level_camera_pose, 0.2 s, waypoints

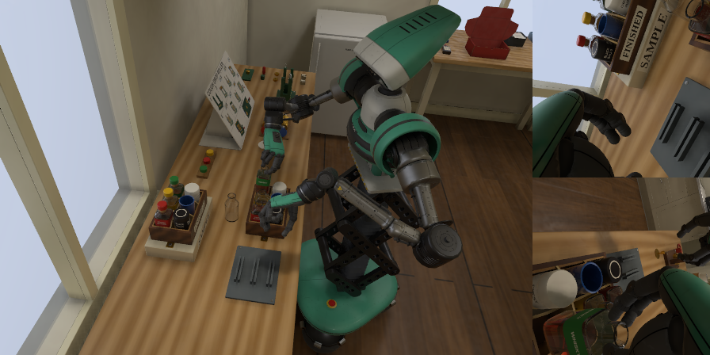R 48 886 1069, -39 91 -15, 41 3 -91, 23, tips 15 27 124, 24 64 125, 6 66 125, -10 43 56, -22 42 51. L 75 868 769, -19 88 -43, 92 0 -40, 38, tips 15 -20 124, 23 -73 125, 6 -73 125, -10 -40 66, -22 -39 59. Base. Camera 1061, 3 66 75, 100 -5 0
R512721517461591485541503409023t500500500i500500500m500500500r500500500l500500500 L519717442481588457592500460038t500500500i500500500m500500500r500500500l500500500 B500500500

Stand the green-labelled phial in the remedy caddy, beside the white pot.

R512727517461591485541503409008t501512497i498496499m500494497l501499500 Lm500501500r500500499l500500499
